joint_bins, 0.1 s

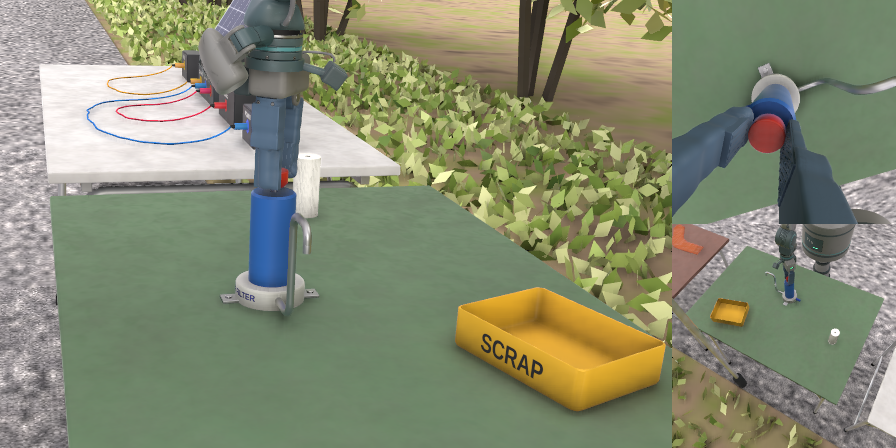R joints -12 36 108 0 36 -141, 540 112 962, -1 0 -100, -45 -89 0, 31. Torso joints 264. Camera 477 -971 1250, 13 94 -30, 99 -12 6

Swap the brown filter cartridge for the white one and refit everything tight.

128 129 126 128 129 99 58 128
